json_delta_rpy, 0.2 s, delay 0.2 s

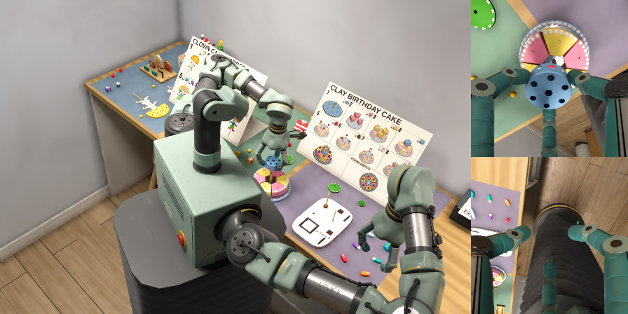R 331 -329 1111, 0 0 -100, -100 -5 0, 53, tips 0 -35 147, 30 17 147, -30 18 146. L 380 232 901, 0 0 -100, 19 -98 0, 50, tips 0 33 147, 30 -17 146, -28 -17 146. Base. Camera -303 -738 2018, 35 64 -68, 89 -44 4

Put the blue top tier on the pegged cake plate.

{"right": {"grip": 0.37}, "left": {"grip": 0.25}}
